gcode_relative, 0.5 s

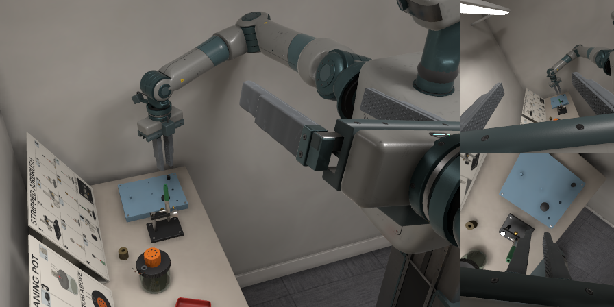R 437 -568 194, 0 1 -100, -90 -44 0, 22. L 418 239 842, 7 -98 -16, -97 -3 -24, 128. Base. Camera 630 604 1078, -26 -77 -59, -95 32 0

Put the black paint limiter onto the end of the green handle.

T1 G91 G1 X-10.5 Y-49.6 Z-43.8 A-0.1 B-0.2 C47.8 S18.9
T2 G91 G1 X0.2 Y-0.4 Z0.0
